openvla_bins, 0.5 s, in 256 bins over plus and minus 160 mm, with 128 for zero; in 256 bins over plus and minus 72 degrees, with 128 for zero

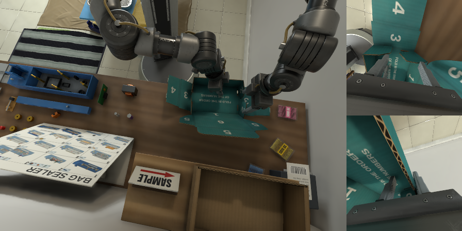R 217 -124 707, 45 28 85, 20 -96 21, 44. L 290 -56 624, -11 27 96, -13 95 -28, 76. Base. Camera 1456, -3 -26 -97

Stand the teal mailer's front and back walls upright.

128 128 128 128 128 128 103 131 115 138 128 128 128 138 128 128 128
